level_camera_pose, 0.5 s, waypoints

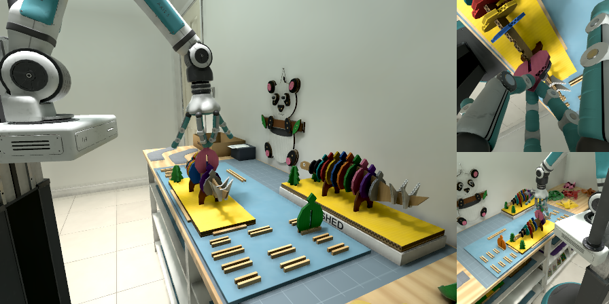R -71 144 765, 7 100 1, 41 -2 -91, 2, tips 0 -9 146, 98 -32 141, 5 7 147, -7 7 147, -95 -31 143. Base. Camera 371, 0 22 97, 100 1 0
R482536441507600501541498409002t500500500i500500500m500500500r500500500l500500500 B500500500

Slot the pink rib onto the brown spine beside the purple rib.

R482540441506600501541498409011t498522485i502499499m484477479r512488490l495499496
